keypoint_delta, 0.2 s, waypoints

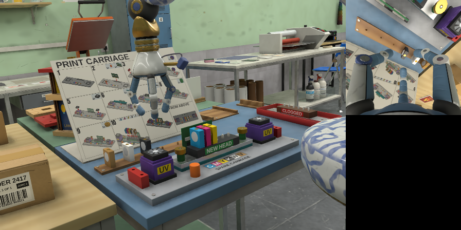R -64 192 830, 1 100 -1, -80 0 -60, 52, tips 0 -34 147, 29 17 147, -30 17 147. Base. Camera 304, -2 24 97, 100 8 0

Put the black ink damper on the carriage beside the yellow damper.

R479535509496500499503501504t500500500i500500500m500500500 B500500500
